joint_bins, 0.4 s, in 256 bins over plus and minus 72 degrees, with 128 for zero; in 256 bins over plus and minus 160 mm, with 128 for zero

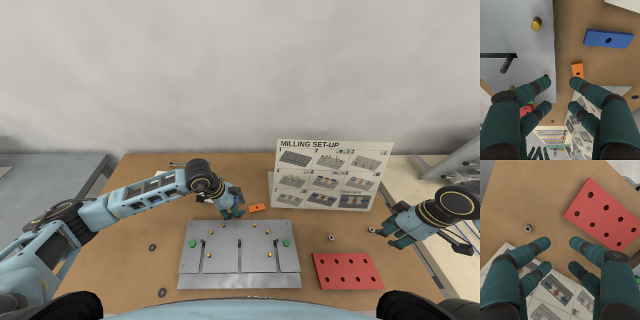R joints 103 117 -116 129 76 -83 -111, 270 -450 159, 0 0 -100, -57 82 0, 22, tips 19 -19 131, 19 19 131, -19 19 131, -19 -19 131. L joints 45 38 -68 118 -116 73 70, 365 6 132, 1 -44 -90, 100 1 0, 22, tips 19 19 131, 19 -19 131, -19 -19 131, -19 19 131. Torso joints 822. Base. Head 0 50. Camera 128 -2 668, 65 0 -76, 0 -100 0

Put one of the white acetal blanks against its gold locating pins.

128 128 128 128 128 128 128 51 128 128 128 128 128 128 128 128 128 128 128 128 130 134 131 126 133 129 120 169 128 152 128 128 104 128 128 104 128 128 152 128 128 128 128 128 128 128
